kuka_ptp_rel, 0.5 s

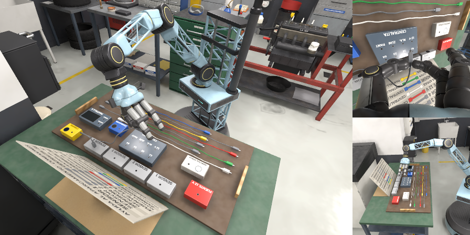R joints 8 40 53 68 -6 75 -71, 737 391 155, -11 44 -89, -26 85 45, 4, tips 0 -16 158, 30 95 176, 0 11 161, -30 94 176. Torso joints 242. Base. Camera 933 887 704, -44 -58 -68, -82 56 5

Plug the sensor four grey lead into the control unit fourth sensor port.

PTP_REL {A1 13.11, A2 -6.11, A3 6.70, A4 20.98, A5 -5.37, A6 -34.14, A7 -21.71}
GRIP(0.0)
SET_thumb({thumb_x 0.0, thumb_y -0.9, thumb_z 0.5})
